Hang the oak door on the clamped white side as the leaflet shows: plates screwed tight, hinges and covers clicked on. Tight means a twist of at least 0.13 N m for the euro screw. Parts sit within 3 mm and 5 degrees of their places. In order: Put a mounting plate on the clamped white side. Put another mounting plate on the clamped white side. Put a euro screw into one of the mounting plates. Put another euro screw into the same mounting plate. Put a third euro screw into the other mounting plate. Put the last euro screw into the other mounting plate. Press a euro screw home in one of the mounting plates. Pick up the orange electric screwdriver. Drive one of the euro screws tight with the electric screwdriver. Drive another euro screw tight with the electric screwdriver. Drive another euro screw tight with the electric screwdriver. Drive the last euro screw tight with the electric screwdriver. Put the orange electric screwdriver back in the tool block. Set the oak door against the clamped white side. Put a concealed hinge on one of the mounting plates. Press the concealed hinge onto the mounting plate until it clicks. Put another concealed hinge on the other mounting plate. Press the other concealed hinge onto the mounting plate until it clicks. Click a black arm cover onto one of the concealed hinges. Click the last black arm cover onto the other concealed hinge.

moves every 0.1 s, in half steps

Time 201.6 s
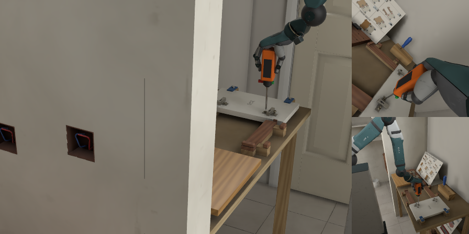C524 R577657698496600508413493548035t510519624i524567625m508570626e616519677

R495496491503492497500
hold
hold
R502500499500500500500
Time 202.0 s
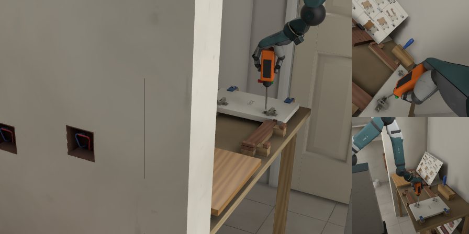C524 R577657697497600509412493546035t510519624i524567625m508570626e616519676

R504496501
R515478501495510504500
R528462503490520508500
R540470506486526509500t507541485
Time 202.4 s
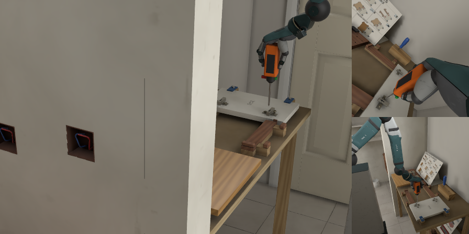C524 R580652697494600505417492555035t510519624i524567625m508570626e619515676

R544490507486528509500
R533500506490522508500
R521502506494516506500
R514506504495510504500
